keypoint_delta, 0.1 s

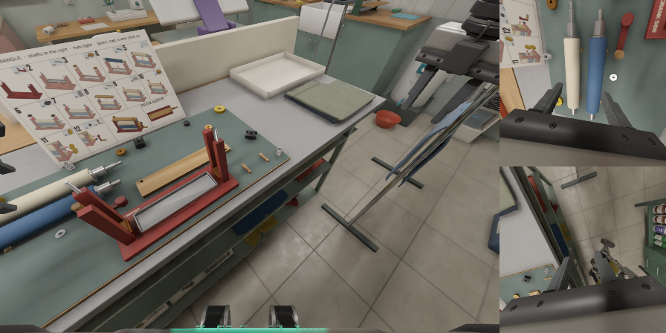R 329 191 302, 0 100 0, 57 0 -82, 43. L -463 286 187, -21 95 25, 43 32 -85, 73. Base. Head 0 50. Camera 1310, 0 77 64, 100 0 0

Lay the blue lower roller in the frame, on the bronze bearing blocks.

R500500500 L492507491512501513484497493 B500500500
